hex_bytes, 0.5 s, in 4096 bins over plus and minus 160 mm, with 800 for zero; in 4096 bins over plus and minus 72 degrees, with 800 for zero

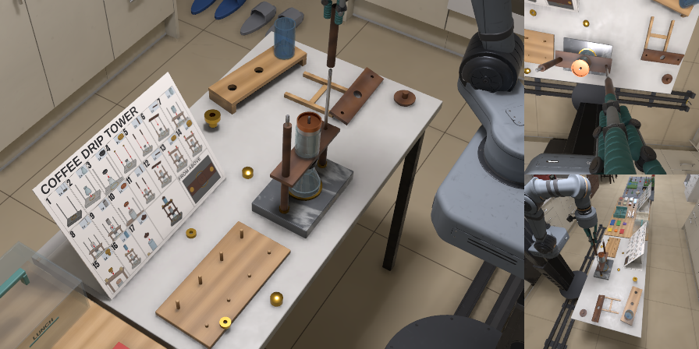R 147 896 1231, -1 100 -1, -31 0 95, 16. Base. Camera 1369, 0 74 67, 100 0 0

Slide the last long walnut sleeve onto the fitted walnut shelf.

7FE8038C1800800800E91800800800
